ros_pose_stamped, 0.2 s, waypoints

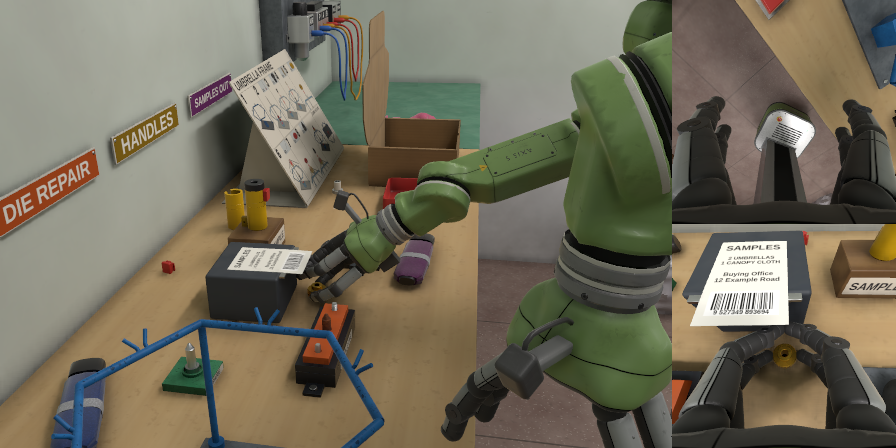R 501 -302 27, 74 -28 -61, -36 -93 0, 0, tips 19 -6 147, 18 8 147, -18 22 146, -18 -21 146. L 437 297 178, 9 -3 -100, 44 -89 7, 126, tips 18 74 147, 18 -74 147, -18 -74 147, -18 74 147. Base. Camera 647 602 522, -18 -90 -40, -98 21 -3
right_pose: {position: {x: 0.5014, y: -0.3018, z: 0.0272}, orientation: {x: 0.883, y: -0.164, z: 0.432, w: 0.080}}
right_gripper: {position: 0.0000}
right_thumb: {thumb_x: 0.0187, thumb_y: -0.0058, thumb_z: 0.1466}
right_index: {index_x: 0.0184, index_y: 0.0077, index_z: 0.1468}
right_middle: {middle_x: -0.0184, middle_y: 0.0223, middle_z: 0.1464}
right_ring: {ring_x: -0.0184, ring_y: -0.0213, ring_z: 0.1461}
left_pose: {position: {x: 0.4369, y: 0.2967, z: 0.1785}, orientation: {x: 0.972, y: 0.230, z: 0.042, w: 0.026}}
left_gripper: {position: 0.1261}
left_thumb: {thumb_x: 0.0184, thumb_y: 0.0740, thumb_z: 0.1466}
left_index: {index_x: 0.0184, index_y: -0.0741, index_z: 0.1465}
left_middle: {middle_x: -0.0184, middle_y: -0.0741, middle_z: 0.1465}
left_ring: {ring_x: -0.0184, ring_y: 0.0741, ring_z: 0.1465}
base: {forward: 0.0000, left: 0.0000, turn_left: 0.000}

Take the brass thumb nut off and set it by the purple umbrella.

right_pose: {position: {x: 0.4862, y: -0.2965, z: 0.0331}, orientation: {x: 0.883, y: -0.163, z: 0.432, w: 0.083}}
right_thumb: {thumb_x: 0.0187, thumb_y: -0.0025, thumb_z: 0.1454}
right_index: {index_x: 0.0184, index_y: 0.0035, index_z: 0.1445}
right_middle: {middle_x: -0.0184, middle_y: 0.0169, middle_z: 0.1452}
right_ring: {ring_x: -0.0184, ring_y: -0.0167, ring_z: 0.1450}
left_pose: {position: {x: 0.4379, y: 0.2967, z: 0.1778}, orientation: {x: 0.972, y: 0.230, z: 0.042, w: 0.026}}
base: {forward: 0.0001, left: 0.0002, turn_left: 0.000}
